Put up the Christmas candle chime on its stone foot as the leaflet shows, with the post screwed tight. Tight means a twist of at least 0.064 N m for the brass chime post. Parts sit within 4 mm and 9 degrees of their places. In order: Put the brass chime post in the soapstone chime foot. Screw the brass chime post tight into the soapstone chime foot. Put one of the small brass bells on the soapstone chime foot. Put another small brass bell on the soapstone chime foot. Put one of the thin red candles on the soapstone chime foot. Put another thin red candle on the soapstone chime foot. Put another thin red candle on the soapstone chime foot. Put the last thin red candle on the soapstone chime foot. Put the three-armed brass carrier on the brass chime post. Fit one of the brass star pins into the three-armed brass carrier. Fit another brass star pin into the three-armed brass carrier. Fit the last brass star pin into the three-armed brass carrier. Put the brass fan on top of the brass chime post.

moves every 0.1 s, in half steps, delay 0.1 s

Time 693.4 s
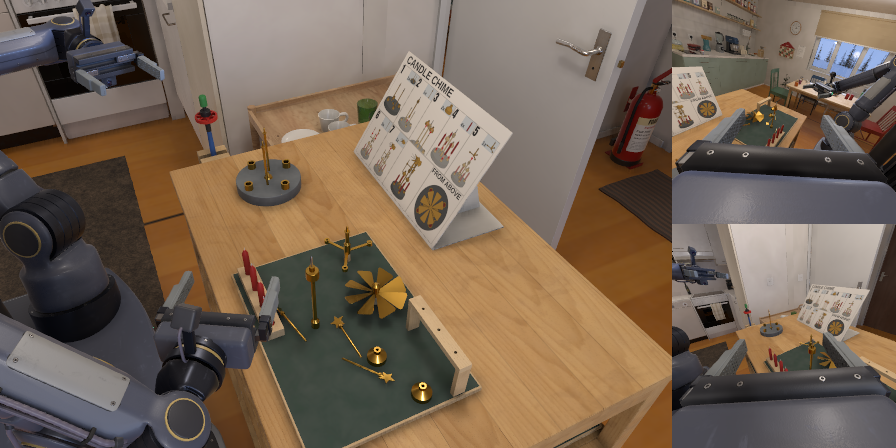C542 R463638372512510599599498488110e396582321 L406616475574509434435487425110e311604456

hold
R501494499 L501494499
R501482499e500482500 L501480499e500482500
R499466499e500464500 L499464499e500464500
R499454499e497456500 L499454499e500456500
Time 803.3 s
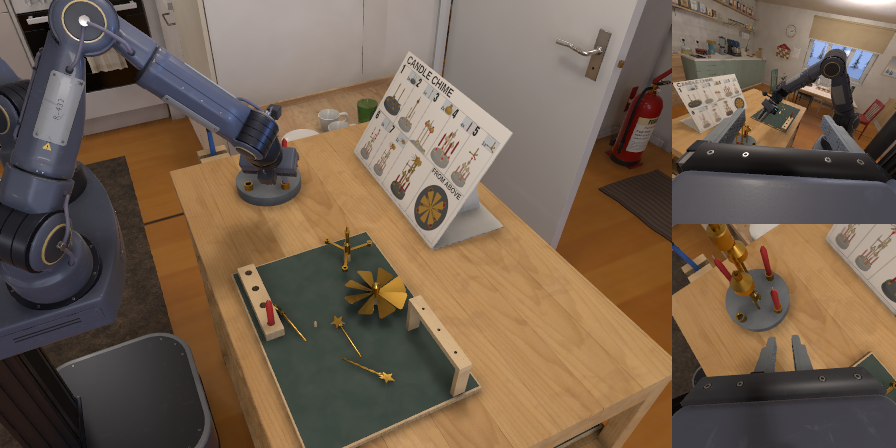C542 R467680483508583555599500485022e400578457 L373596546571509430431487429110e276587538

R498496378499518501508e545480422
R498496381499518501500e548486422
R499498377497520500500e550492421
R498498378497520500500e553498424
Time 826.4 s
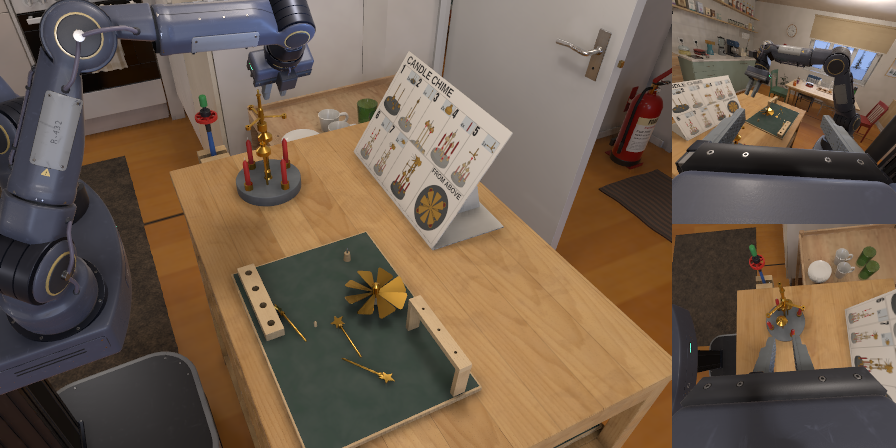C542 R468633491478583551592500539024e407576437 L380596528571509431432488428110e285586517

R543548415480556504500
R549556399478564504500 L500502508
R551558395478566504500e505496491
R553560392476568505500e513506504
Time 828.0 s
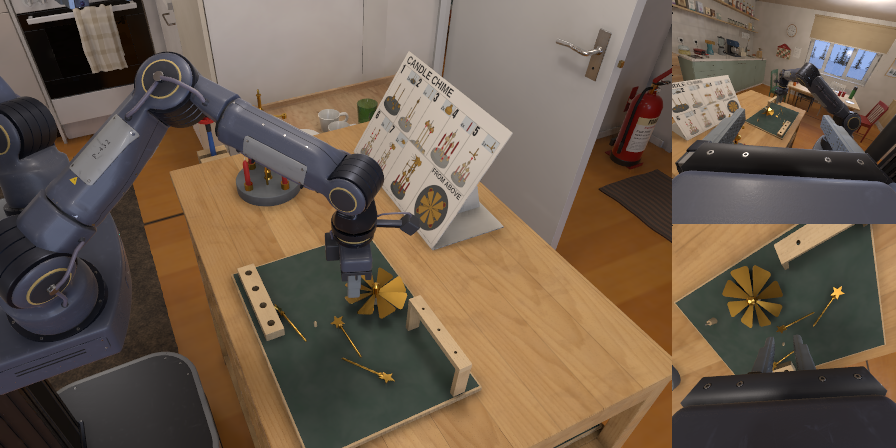C542 R506679401497600506500506400027e438601438 L380596528572509431432488428110e284586516

R534554409498562520500
R525552428498548514500
R514550461499528507500
R505542491500510503500
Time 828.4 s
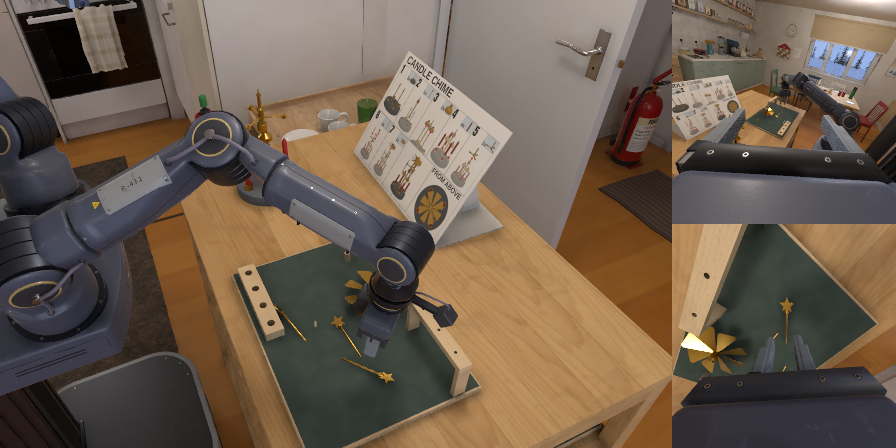C542 R514691380485599508456500410027e455616421 L380596527572509431432488428110e284586517

hold
hold
R500502506
hold
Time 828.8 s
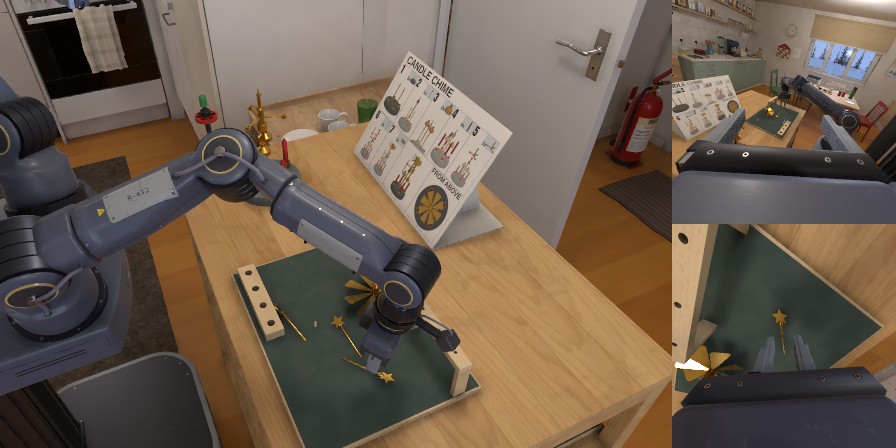C542 R514696378484598509452500413027e457619419 L380596528572509431432488428110e284586517

R497510506499500499497
R492528512499498499500
R491540516
R493542513
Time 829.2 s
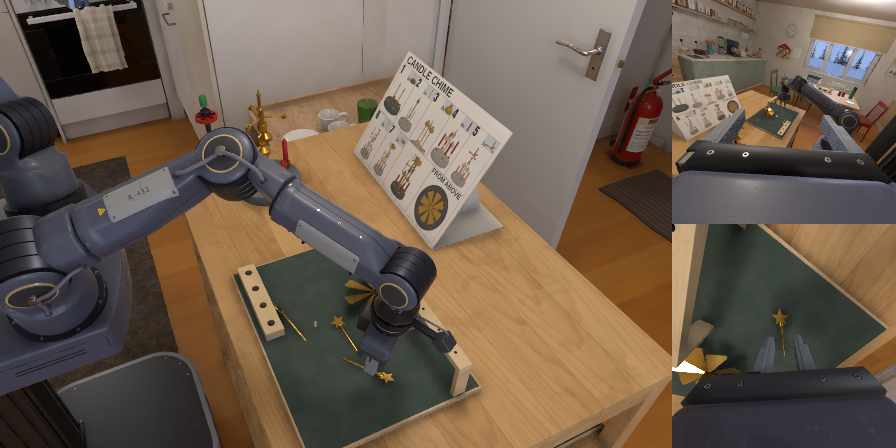C542 R514700379485599508452500412025e457620421 L380596528572509431432488428110e284586517

R496538510500500500497
R497534506
R499526504
R500514503
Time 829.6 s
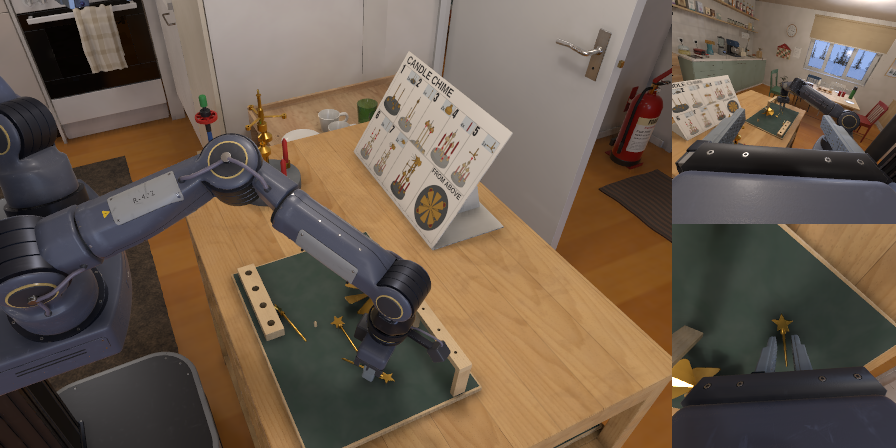C542 R513707380485599508452500412021e457623422 L380596527571509431432488428110e284586516

hold
hold
R500508506500500500497
hold
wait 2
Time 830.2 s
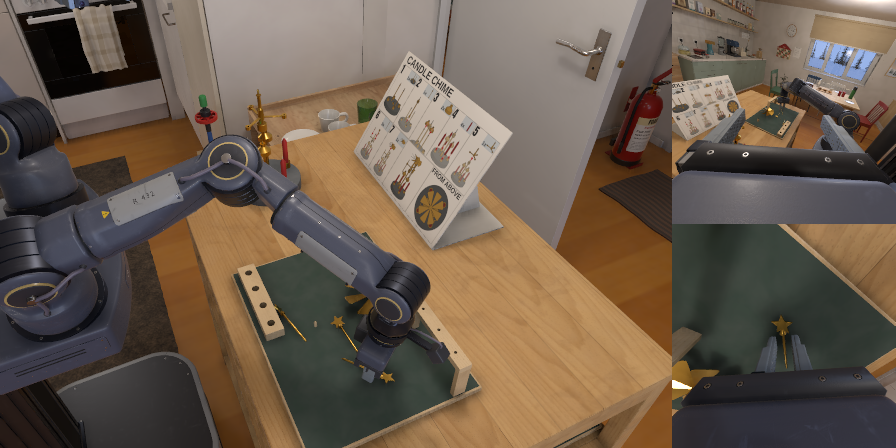C542 R513708380485599508452500412019e458624422 L380596528572509431432488428110e285586517

R499508504499498501497
R499508504499498501497
R499508504500500500497
R499508504500500500497
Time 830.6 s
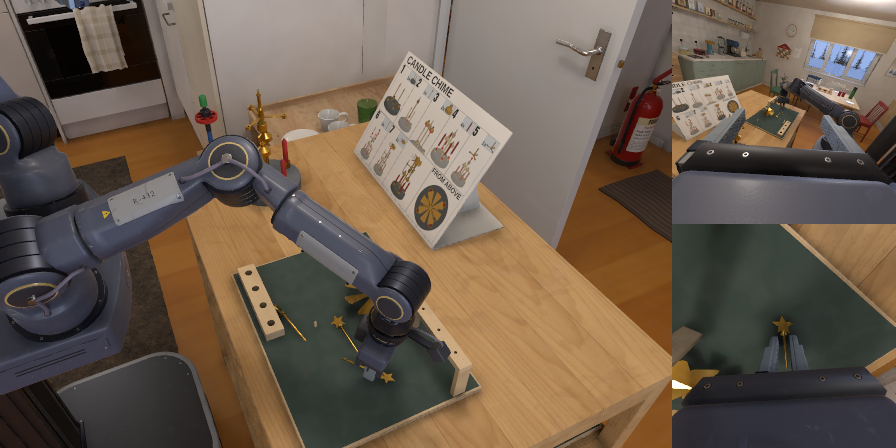C542 R513708381485599508453500412013e458624422 L380596528572509431432488428110e284586517

R497508503499500501497
R497508503499500501497
hold
R497508503500500500497
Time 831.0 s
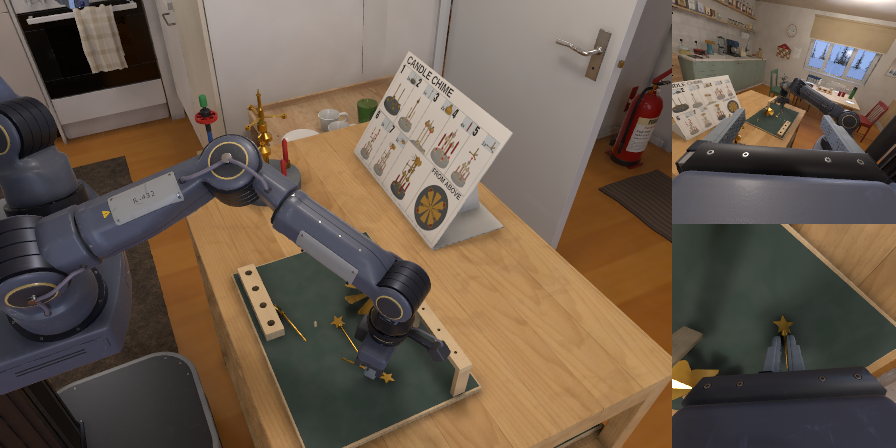C542 R513708381485599508453500412008e458624422 L380596528572509431432488428110e284586517

hold
hold
hold
R497508503499500501497
hold
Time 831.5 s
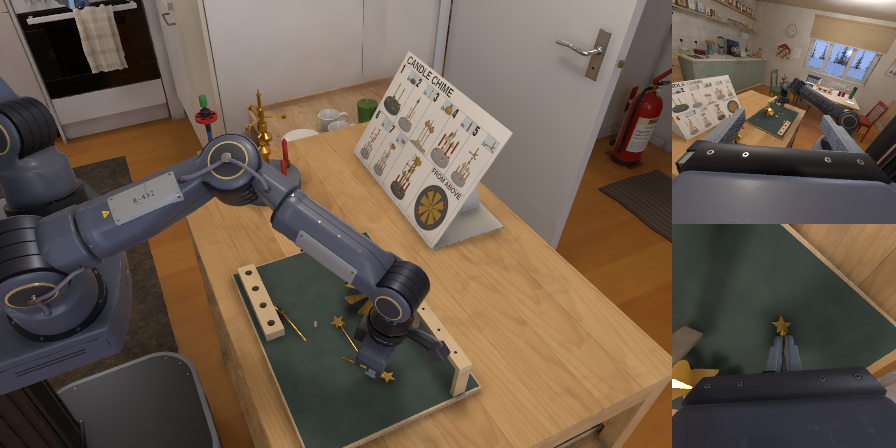C542 R513708381486599508453500412003e457624422 L380596528572509431432488428110e284586517

hold
R497494503500500503507
R497482503
R500484503
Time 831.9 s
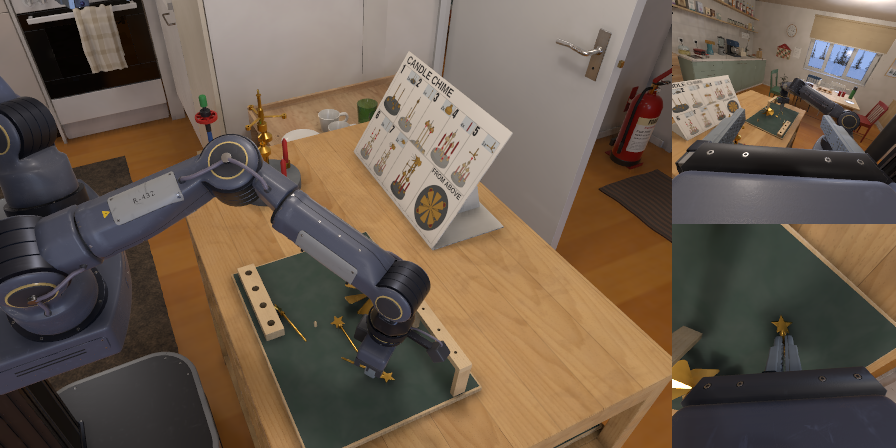C542 R513707381485598508453500412003e458624422 L380596528572509431432488428110e284586517

R499494504
hold
hold
hold
hold
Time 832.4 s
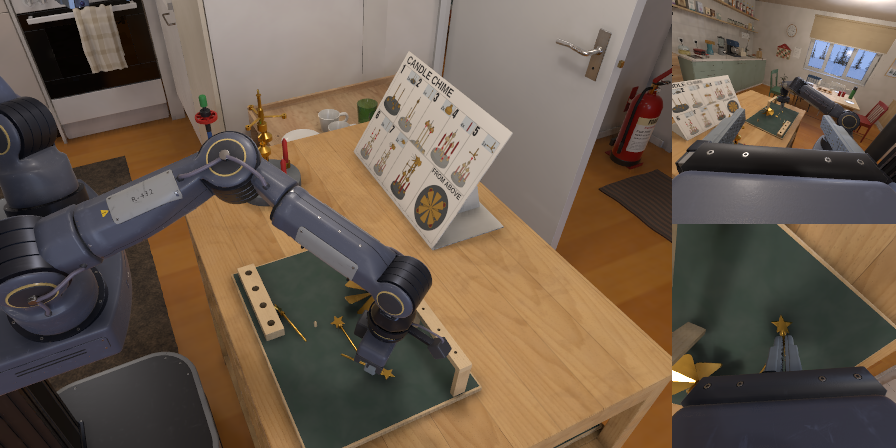C542 R513705381484598508453500412003e457622422 L380596528572509431432488428110e284586517

hold
Re515504454
Re513490444
Re513486439
R500500506500500497500e512488443
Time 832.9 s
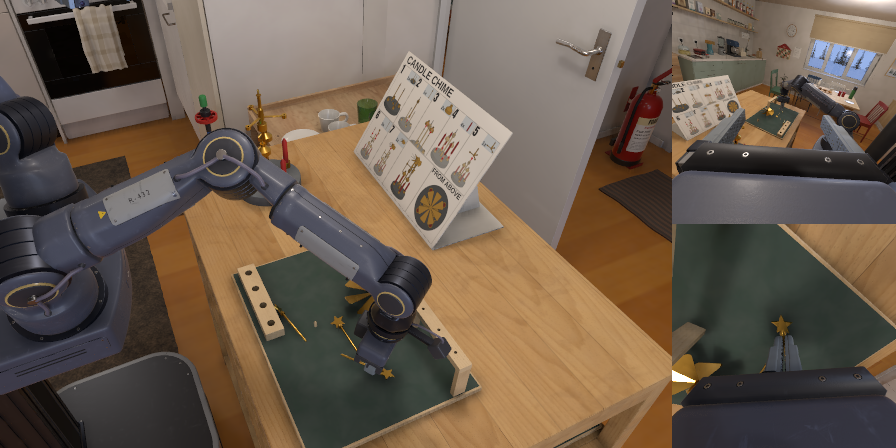C542 R513705381484598508453500412003e457619420 L380596528571509431432488428110e284586517

R490490526501496490500e496472475
R475478551501490482500e478452509
R464464575500484473500
R457458591501480469500
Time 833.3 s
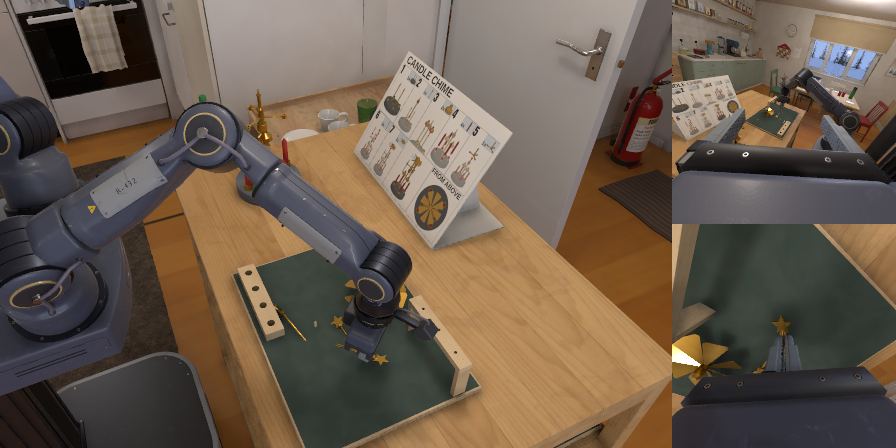C542 R509701387494599509458505410003e452608421 L380596528572509431432488428110e284586517

R453456595503480467500
R452454597503480464500
R453452598503478464500e421418482
R455452597503478467500
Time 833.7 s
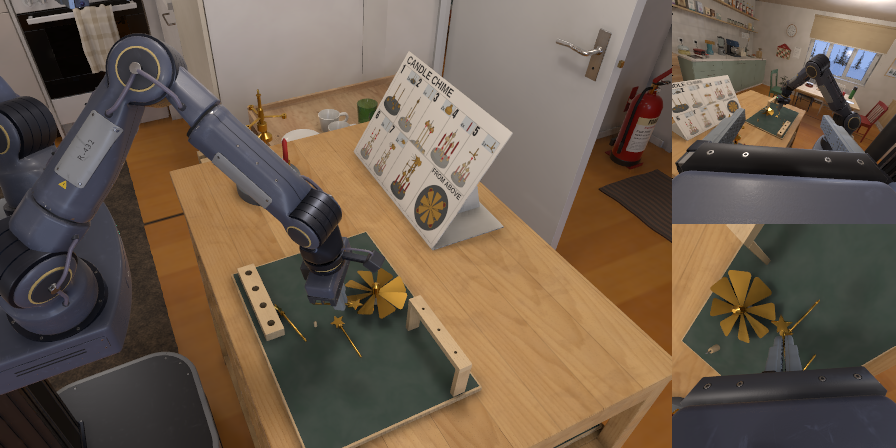C542 R498690408520597512476517404003e431587431 L380596528571509431432488428110e284586517

R453452598504480466500
R451452601503480464500
R452450600503480464500
R453448601504478466500
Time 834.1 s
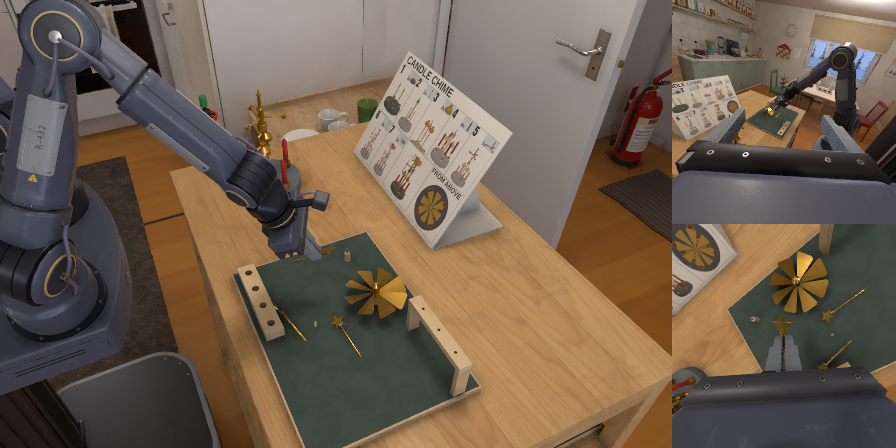C542 R486677431546586521500524403003e404569425 L380596528571509431432488428110e285586517

R456452595504480469500
R458454587502482472500e522474355
R461450584503482470500e527488376
R459444595504482466500e518496416
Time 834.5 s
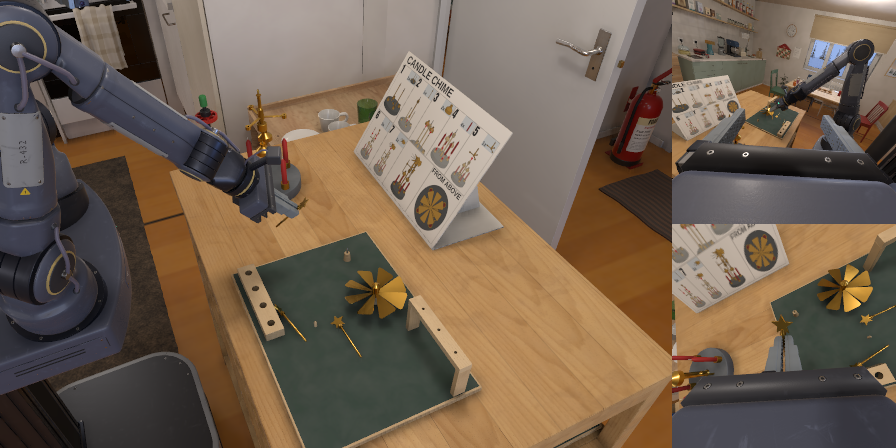C542 R477669448560575529517523404003e402564409 L380596527571509431432488428110e285586517

R452442605506480464500e505498456
R448444604503478464500
R446444606504478463500
R446446606504478463500
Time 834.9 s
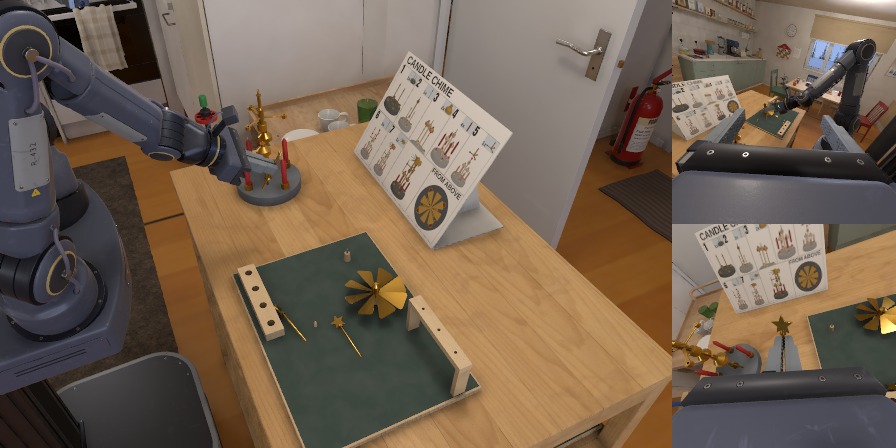C542 R466657468572556541538518409003e402563405 L380596528572509431432488428110e285586517

R446446603503478464500
R446446603504478463500
R448448598506480464500
R452452591504482469500e481500515
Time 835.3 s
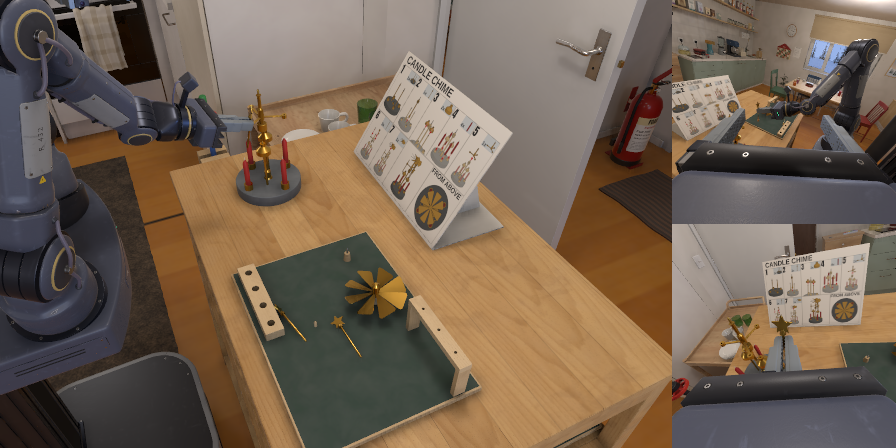C542 R452643493577530557557507418003e396565418 L380596528572509431432488428110e285586517

R462472571502484474500e486500512
R479506543501490484500e503504511
R494526519e513504501
R500518508e515498484
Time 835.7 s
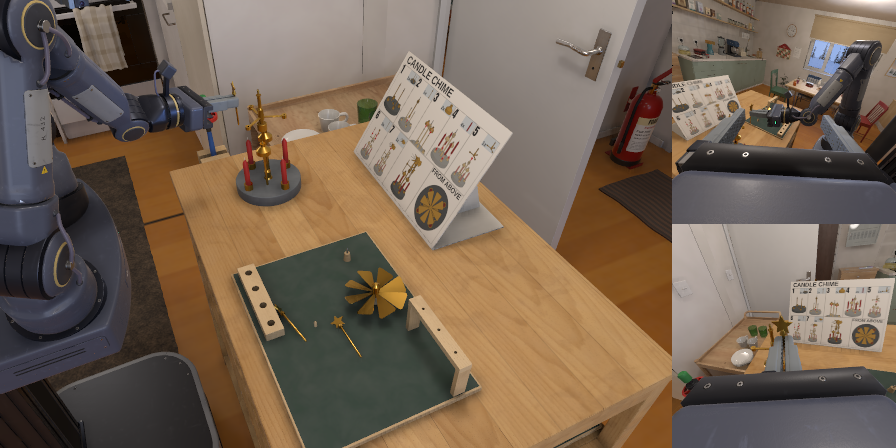C542 R446642502575520563564500423003e393566426 L380596528572509431432488428110e285586517

hold
R500502503499500499500
hold
hold
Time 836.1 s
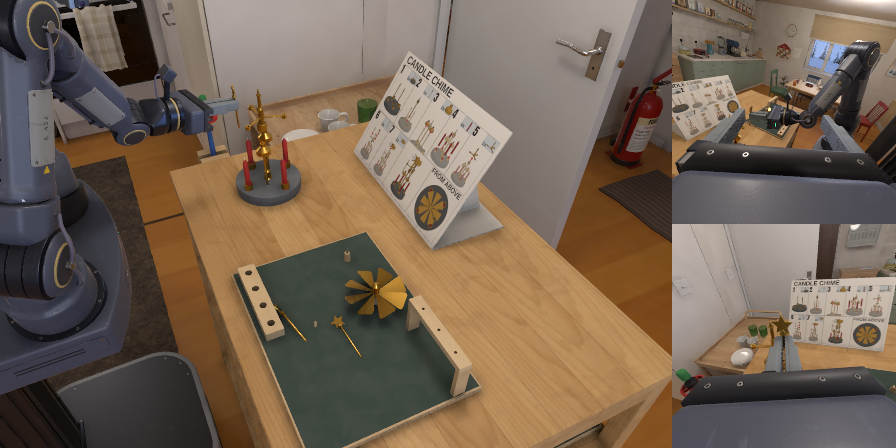C542 R446643502575520563564499423003e393567428 L380596527572509431432488428110e285586517

R503502506500500500500
hold
R510502512
R518502522
R520502526
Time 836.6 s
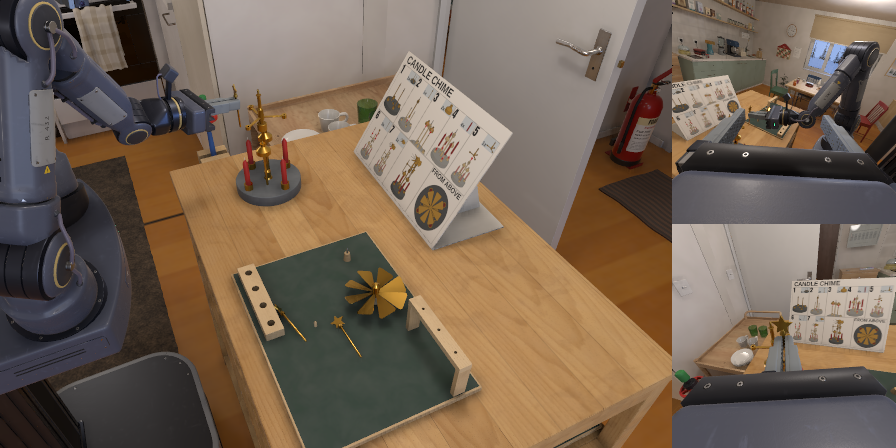C542 R447643503575520563564500423003e393568428 L380596528572509431432488428110e285586517

R519502523
R515500516
hold
hold
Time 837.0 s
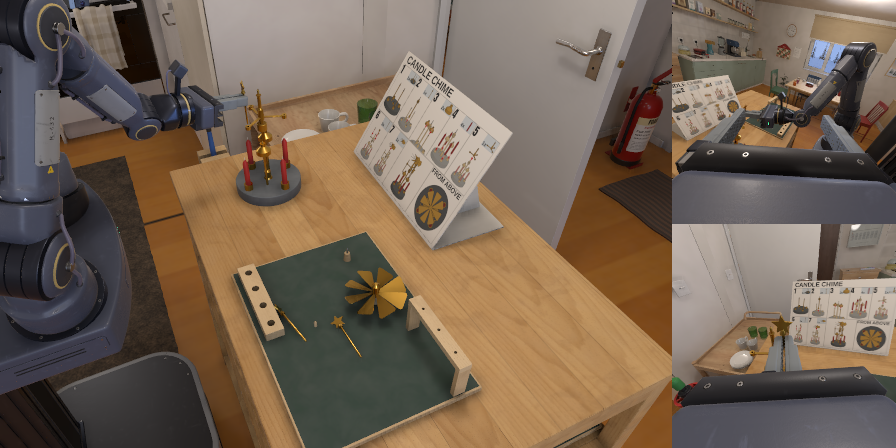C542 R450643507575520563564499423003e395569431 L380596528572509431432488428110e285586517

R500502506
hold
R500510506
R500520506
R500522506
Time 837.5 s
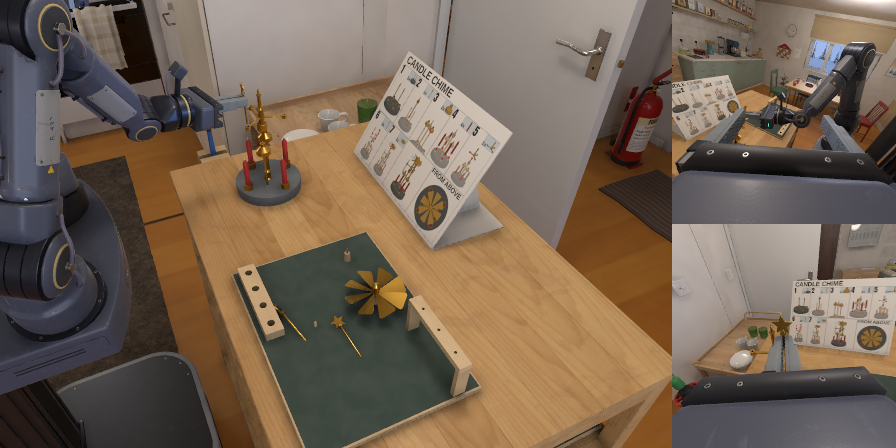C542 R450645507575520563564499423003e395570432 L380596528572509431432488428110e285586517

R500520506
R502514504
hold
hold
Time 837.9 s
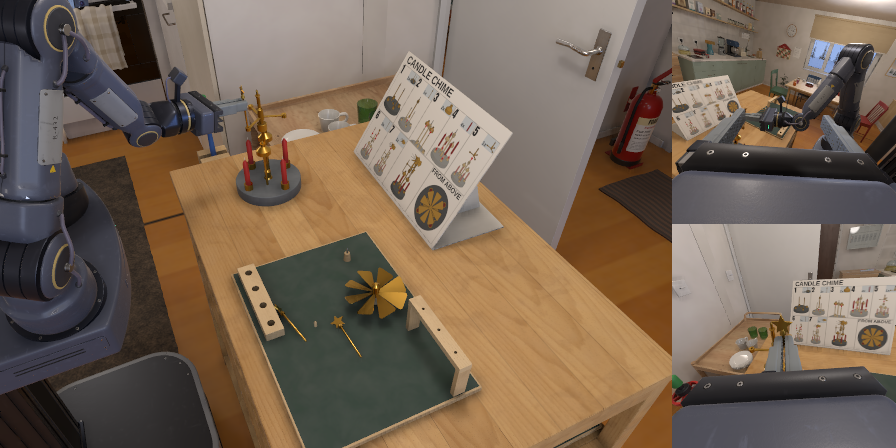C542 R449646507576518563564500423003e395571434 L380596527572509431432488428110e285586517

R503504506
R502494504
R502484504
R502478504
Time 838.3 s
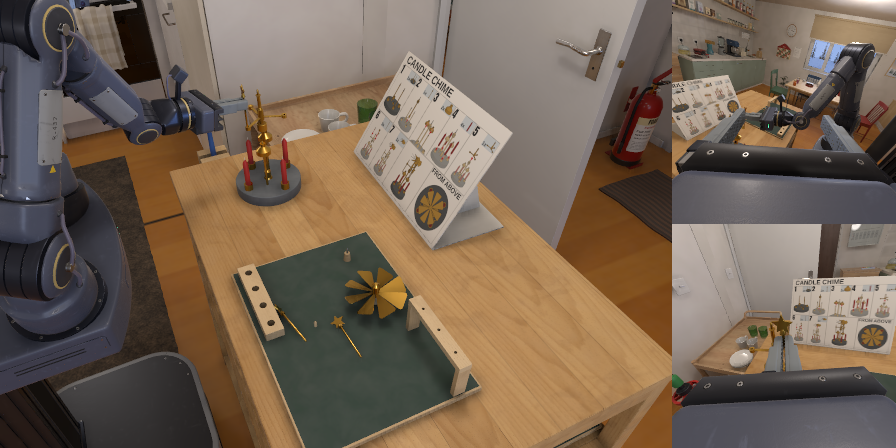C542 R450645507575520563564499423003e395570433 L380596528571509431432488428110e285586517

hold
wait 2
R502500504
R502502504
R500508506
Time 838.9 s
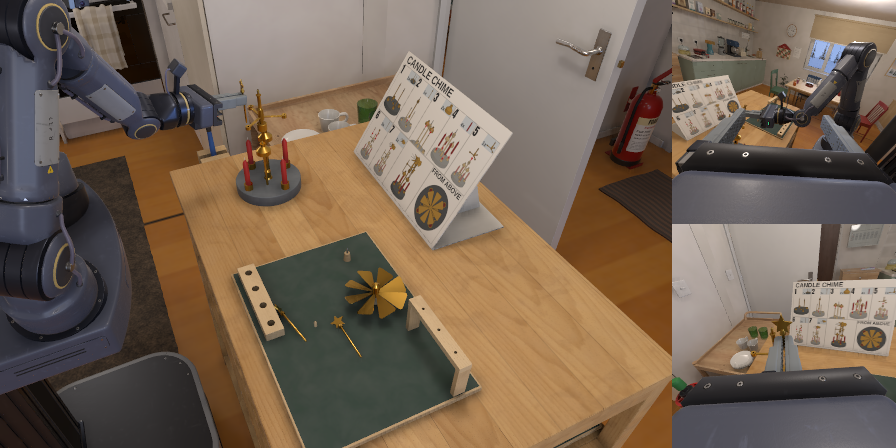C542 R450642507575520563564499423003e395569430 L380596528572509431432488428110e285586517

R500516508
R500518508
R502516507
R502514504
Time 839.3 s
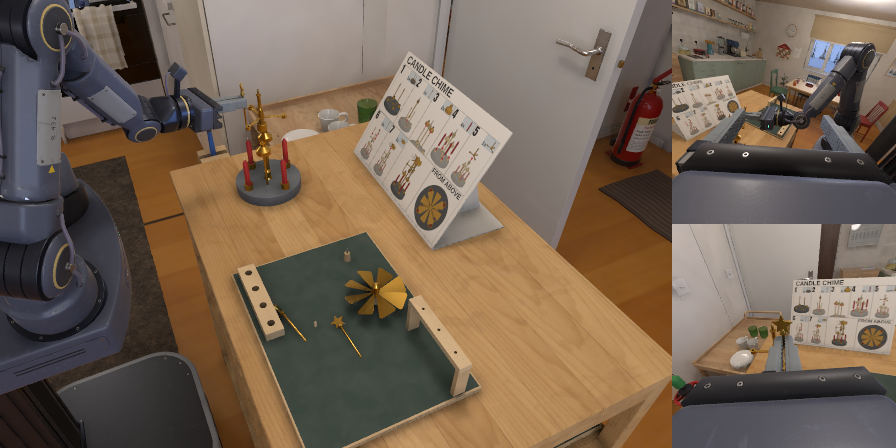C542 R449645507575520563564500423003e395570432 L380596528572509431432488428110e285586517

R502516504
hold
hold
hold
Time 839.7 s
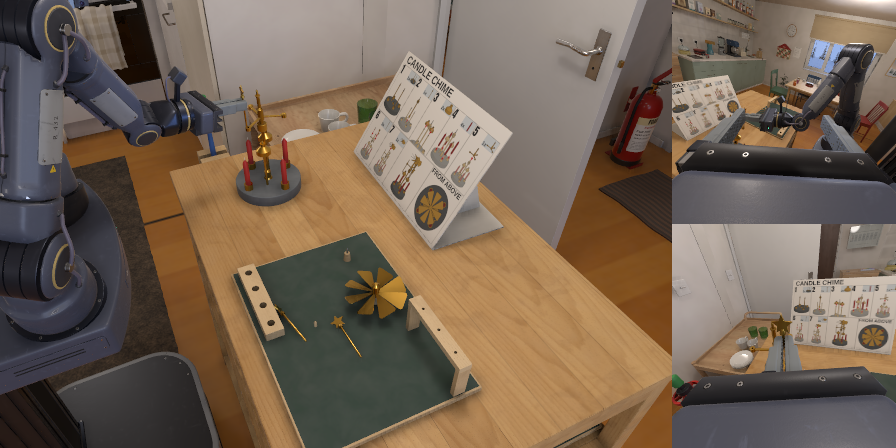C542 R449646507576518563564500423003e395571434 L380596527572509431432488428110e285586517

R503502506
R503492506
R502482504
R502478504
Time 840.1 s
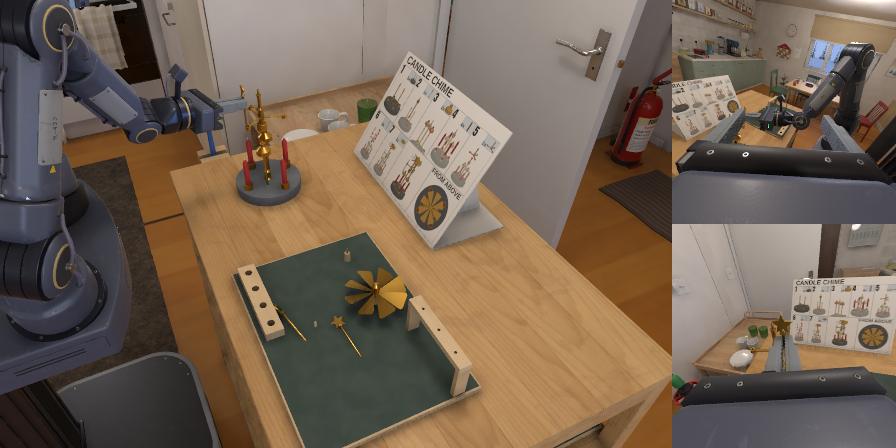C542 R449644507575520563564500423003e395570433 L380596528571509431432488428110e285586517

R500488506
hold
hold
hold
hold
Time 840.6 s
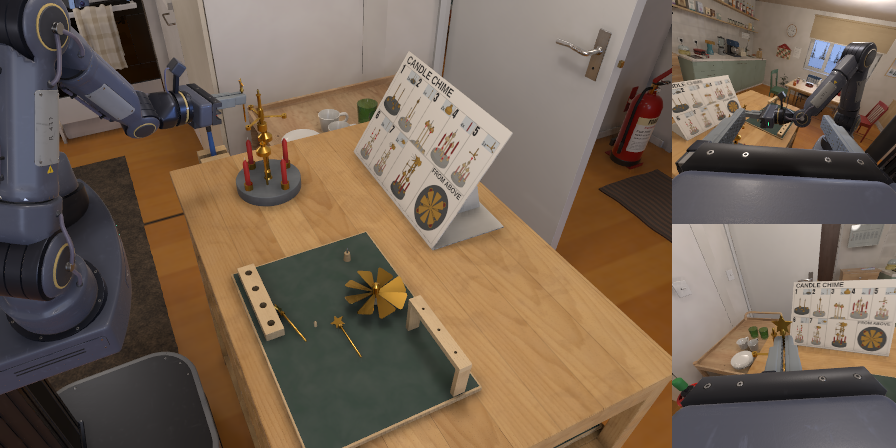C542 R449642508575520563564500423003e394569430 L380596528572509431432488428110e285586517

hold
R503502506
R505502507
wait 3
R505510507
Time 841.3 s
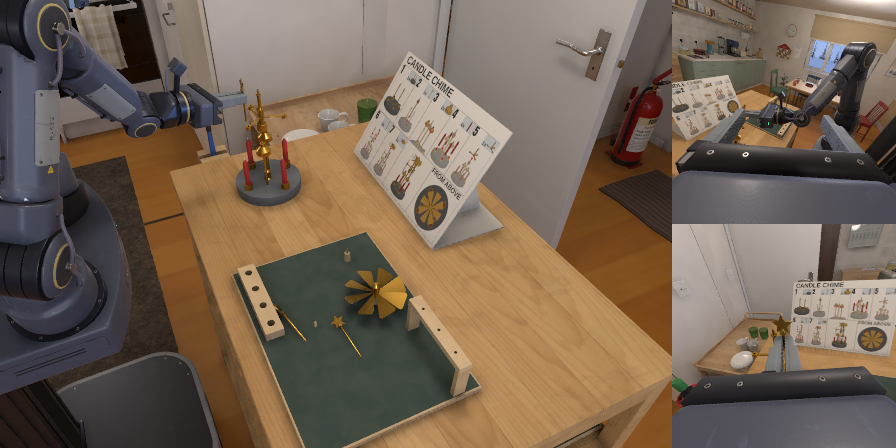C542 R449642508575520563564500423003e395569430 L380596528572509431432488428110e285586517

R509518508
R507520507
R503516506
R502516504
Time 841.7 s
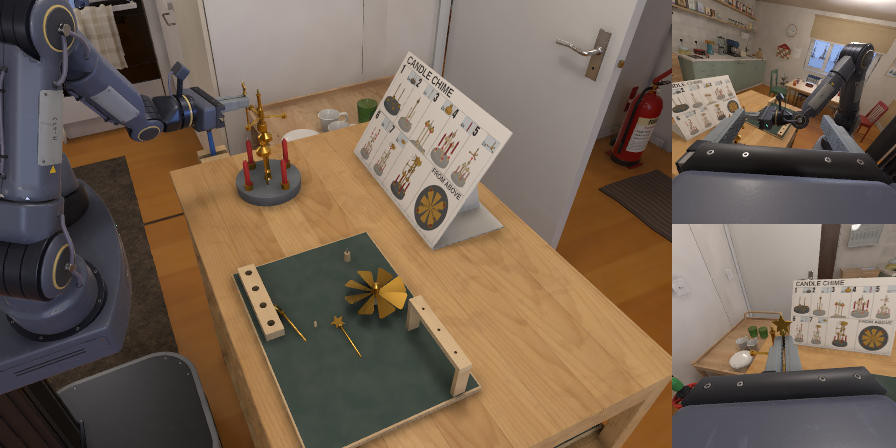C542 R450645508575520563564500423003e396570433 L380596528572509431432488428110e285586517

R503516506
hold
R502504507
hold
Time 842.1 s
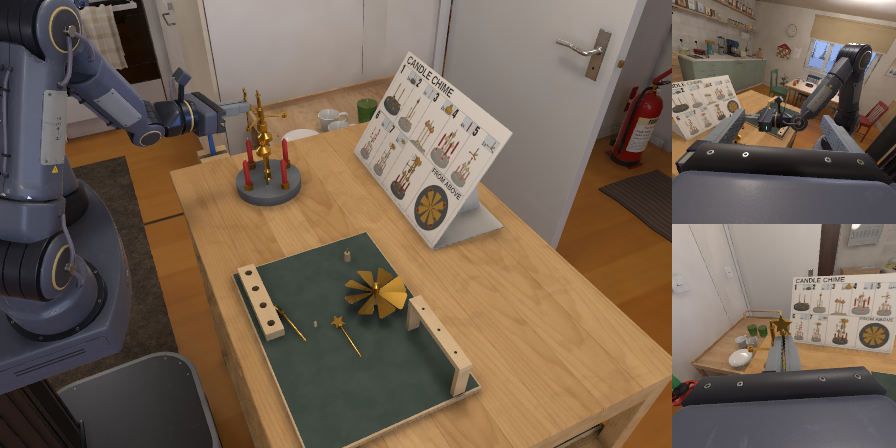C542 R450647508575520563564499423003e396571435 L380596528572509431432488428110e285586517

hold
R499502510
R496502510
R498502509
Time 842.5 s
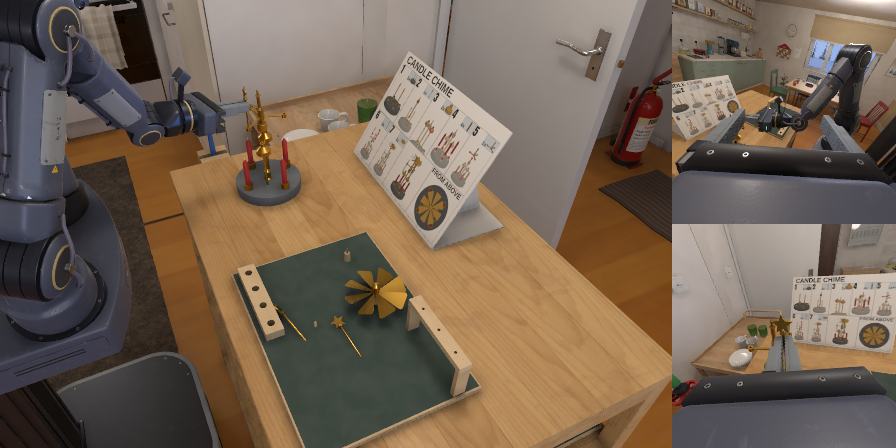C542 R450647508575520563564499423003e396571435 L380596527572509431432488428110e285586517

R502502507
hold
hold
R503514506
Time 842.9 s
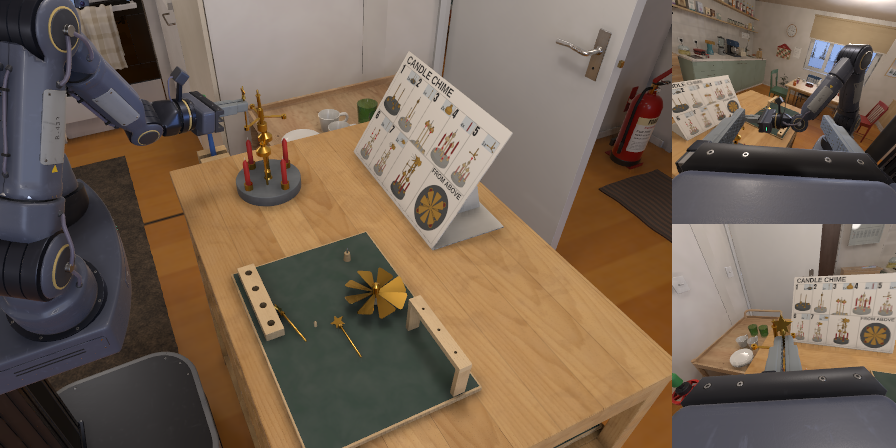C542 R449647509575520563564499423003e396571435 L380596528572509431432488428110e285586517

R504528504
R506534505
R504532504
R504530504
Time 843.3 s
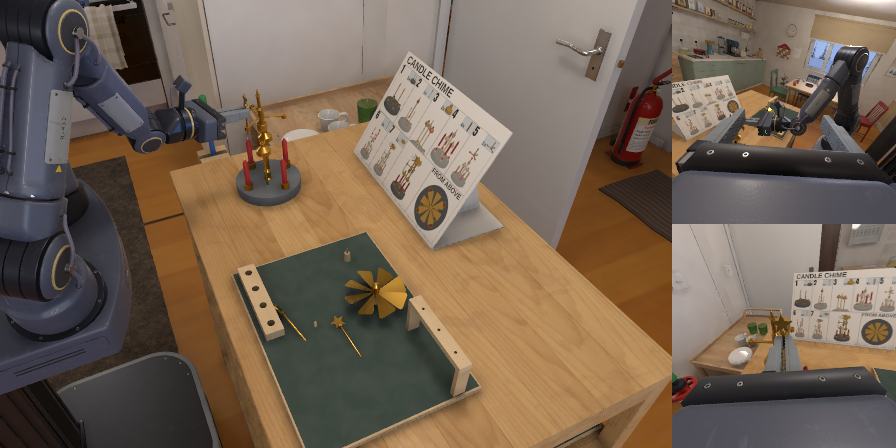C542 R450652509575520563564499423003e397574438 L380596528572509431432488428110e285586517

R504528504
R503518506
hold
hold
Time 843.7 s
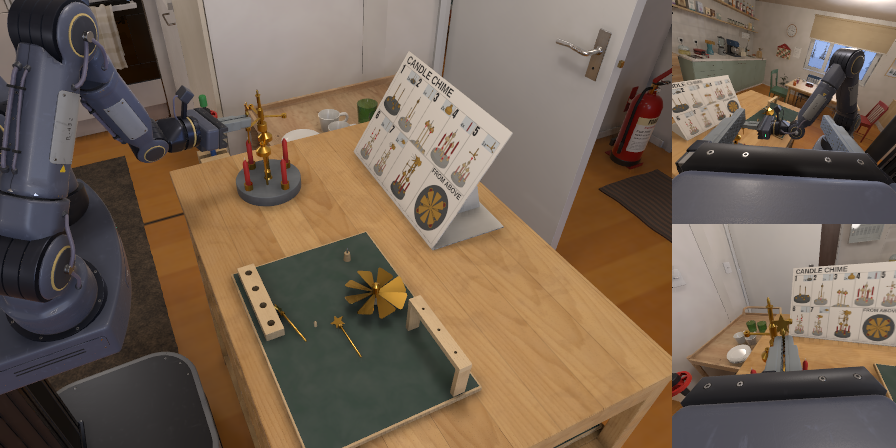C542 R450657508575520563564500423003e398576442 L380596527572509431432488428110e285586517

R503502506500500500533
hold
hold
hold
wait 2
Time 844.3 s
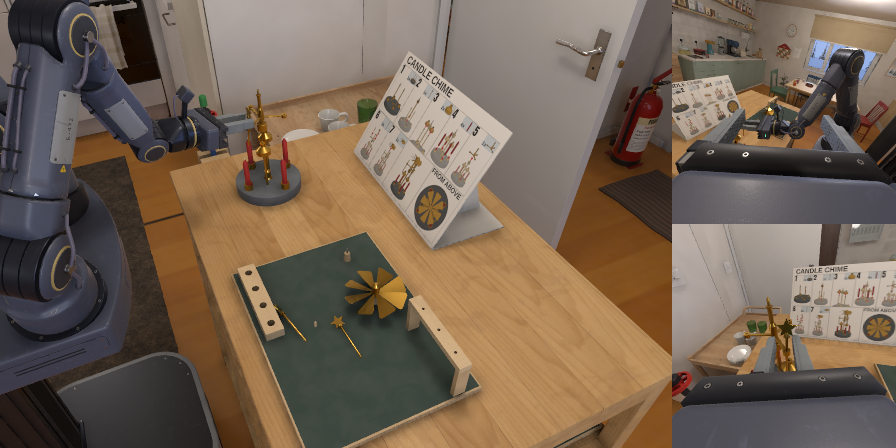C542 R450657508575520563564500423030e398576442 L380596528572509431432488428110e285586517

R500502503
R486496492e496480469
R471490479500502500500e488472459
R469488466501508501500
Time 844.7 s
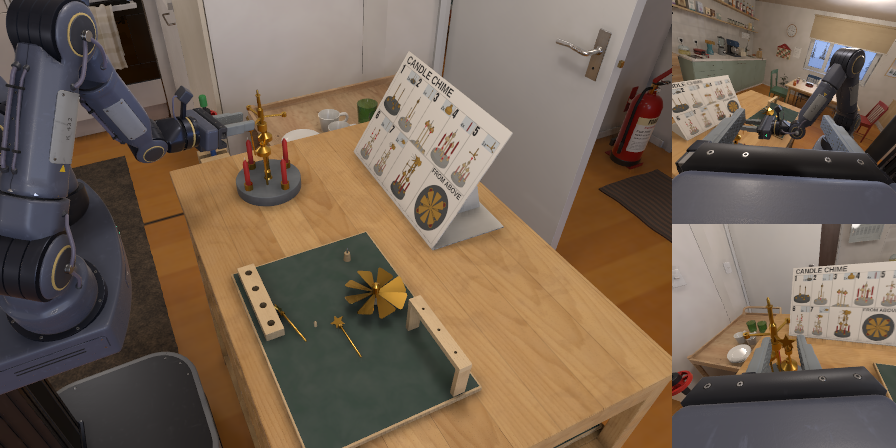C542 R448656506575520563564500423036e395574440 L380596528571509431432488428110e285586517

R478494458505518507500
R504504455509538517500
R529516451514556523500
R539522446515564525500
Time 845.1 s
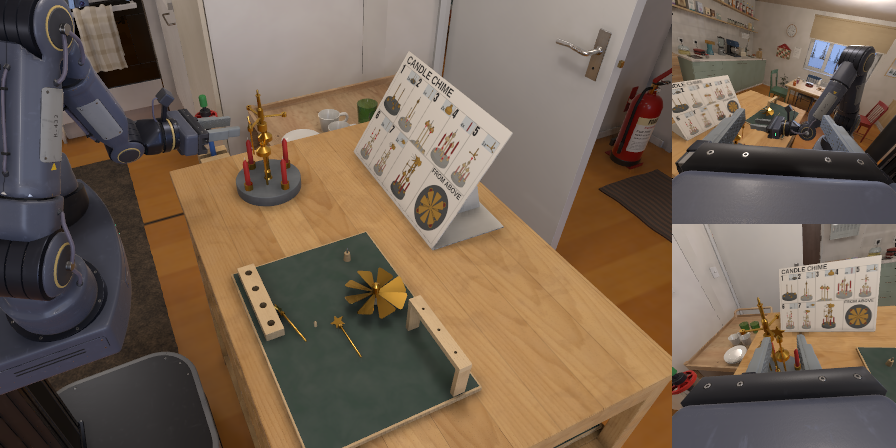C542 R445655496585524547546509412036e392573438 L380596527572509431432488428110e285586517

R537524445515564528500
R536524443517564529500
R534522442518566528500
R530524444517566526500
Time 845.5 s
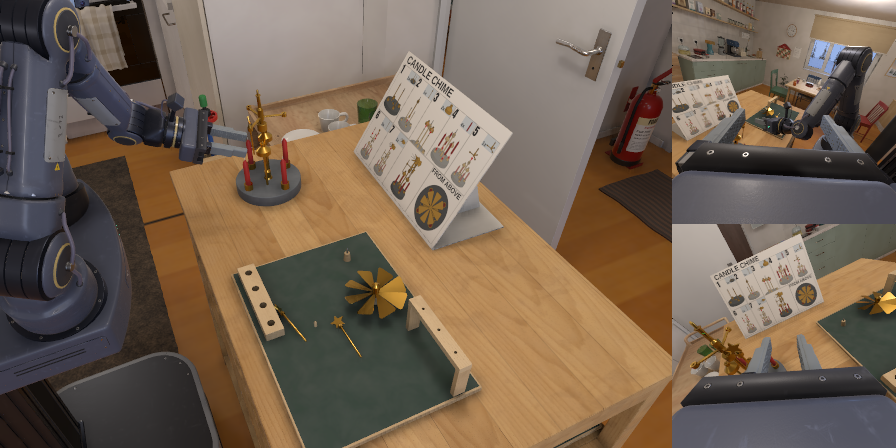C542 R452659484592537512503524403036e394574439 L380596528572509431432488428110e285586517

R529524445515564528500
R527524446515562528500
R526522448517564526500
R525522449517564526500
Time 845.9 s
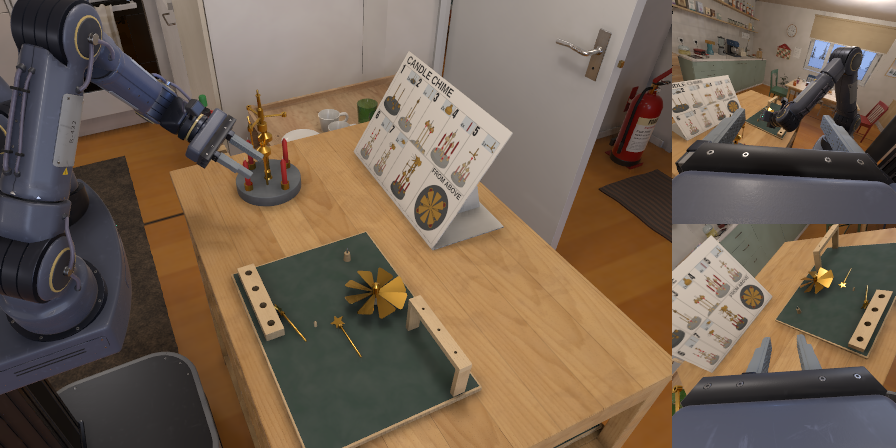C542 R458664471579556475452531418036e403575438 L380596528572509431432488428110e285586517

R525524449515564528500
R522524452515562528500
R522522452517564526500
R522522455517562526500
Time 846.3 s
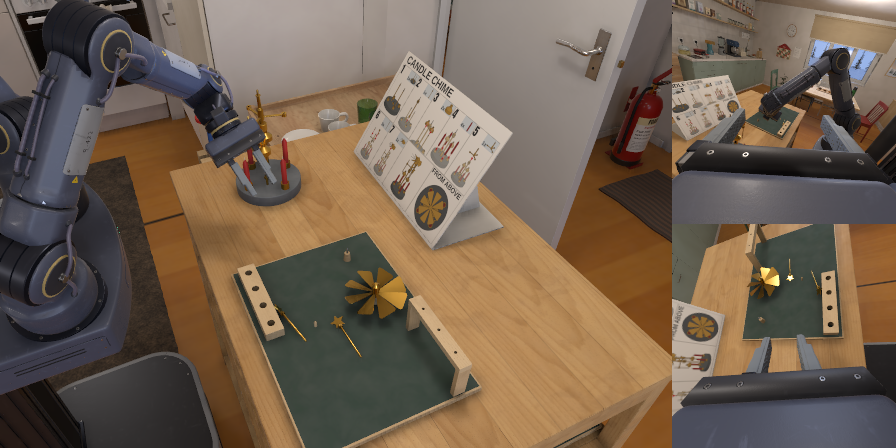C542 R463669457541576450411523461036e417578433 L380596528572509431432488428110e284586516

R521522457518564525497
R522520455516564518500
R525522455516566509500
R529522456515568498497
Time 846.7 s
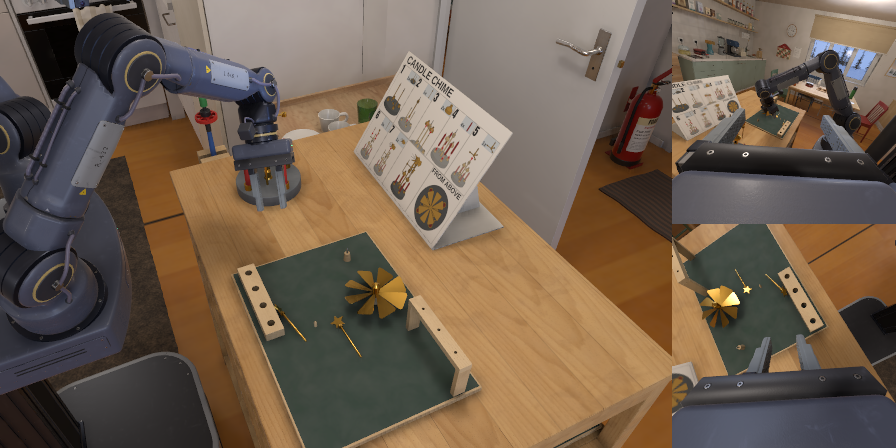C542 R467672448507586449401511504033e425581428 L380596528572509431432488428110e284586517

R532520459512566487500
R534520458509564476497
R534520460506564470500
R534518460504562469500
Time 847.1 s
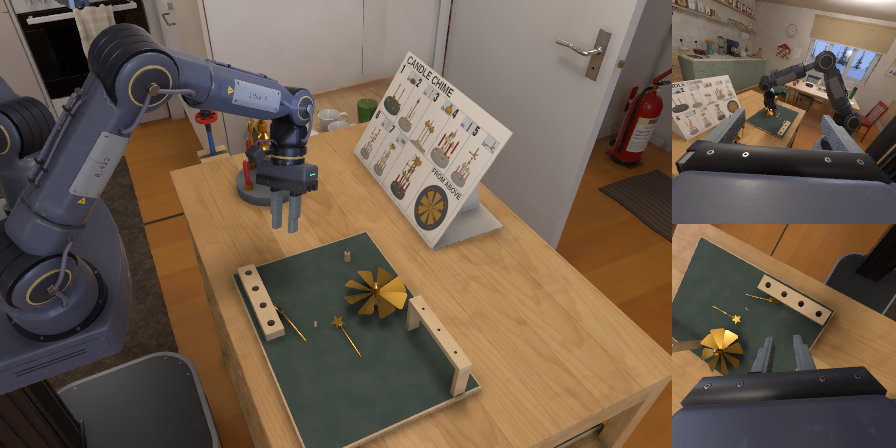C542 R474677438492591460417516554027e430581421 L380596528572509431432488428110e284586517

R536520457504564469500
R535520459504562469500
R535518459504564469500
R535518459504562469500
